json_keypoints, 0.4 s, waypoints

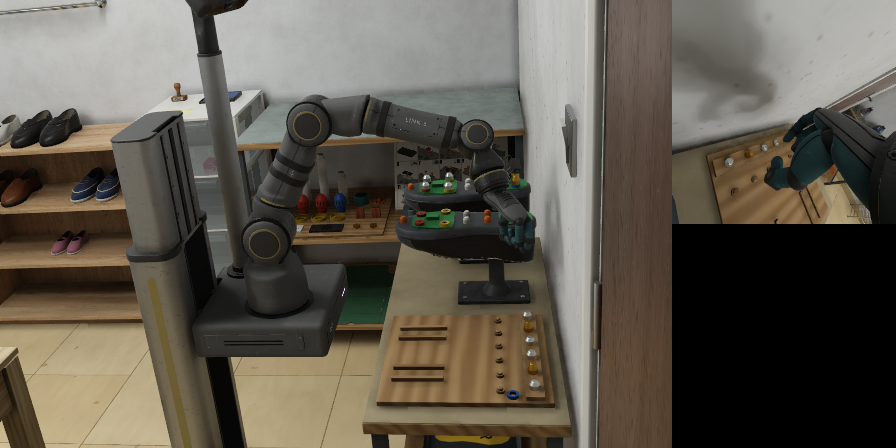R 554 -104 165, 1 -2 -100, 51 -86 2, 15, tips 14 20 90, 14 59 92, 6 36 62. Base. Camera 515 -1448 790, -20 90 -38, 98 17 -11
{"arm": {"points": [553.7, -102.1, 284.7, 545.6, -89.2, 164.4, 563.3, -119.1, 165.0], "thumb": [14.0, 20.1, 90.4], "index": [14.0, 58.7, 91.5], "middle": [5.5, 36.3, 62.0]}, "base": [0.0, 0.0, 0.000]}

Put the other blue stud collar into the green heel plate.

{"arm": {"points": [541.9, -251.4, 223.5, 536.3, -237.2, 103.1, 548.7, -270.5, 103.8], "thumb": [14.0, 19.4, 90.3], "index": [13.8, 58.4, 91.6], "middle": [5.5, 36.3, 61.6]}, "base": [0.0, 0.1, 0.000]}
